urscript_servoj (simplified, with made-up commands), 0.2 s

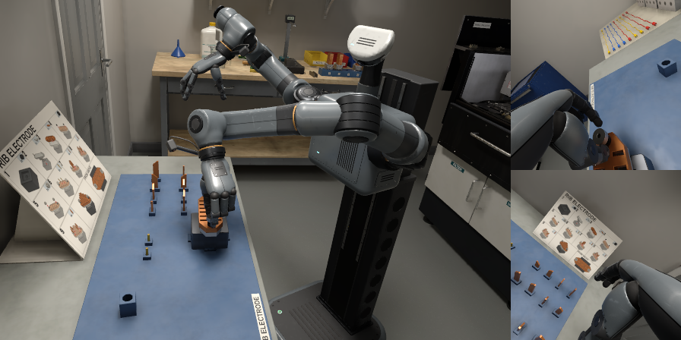R joints 75 105 -36 114 -87 93 -130, 453 -280 306, 0 0 -100, 95 -31 0, 96, tips 17 -13 122, 29 106 123, 6 107 125, -18 107 121. L joints 114 37 -103 89 102 -103 152, 592 94 127, 0 0 -100, -5 -100 0, 17, tips 17 -23 123, 26 -69 125, 6 -44 75, -13 -40 66. Torso joints 582. Base. Camera 938 779 650, -49 -74 -45, -85 51 9
right: servoj([1.3039, 1.8271, -0.6279, 1.9944, -1.5219, 1.6154, -2.2641])
right: rq_move(0)
right: set_thumb([0.017, -0.013, 0.122])
right: set_index([0.029, 0.106, 0.123])
right: set_middle([0.006, 0.107, 0.125])
right: set_ring([-0.018, 0.107, 0.121])
left: servoj([1.9852, 0.6465, -1.8064, 1.5566, 1.7888, -1.8015, 2.6602])
left: rq_move(209)
left: set_thumb([0.017, -0.023, 0.123])
left: set_index([0.026, -0.069, 0.125])
left: set_middle([0.006, -0.044, 0.075])
left: set_ring([-0.013, -0.040, 0.066])
set_torso([0.582])
set_base([0.000, 0.000, 0.0000])

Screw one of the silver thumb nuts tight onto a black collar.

right: servoj([1.3035, 1.8281, -0.6279, 1.9950, -1.5214, 1.6149, -2.2640])
left: servoj([1.9850, 0.6463, -1.8057, 1.5571, 1.7884, -1.8022, 2.6580])
left: rq_move(210)
left: set_index([0.025, -0.069, 0.125])
left: set_middle([0.006, -0.044, 0.074])
set_base([0.000, 0.000, 0.0002])
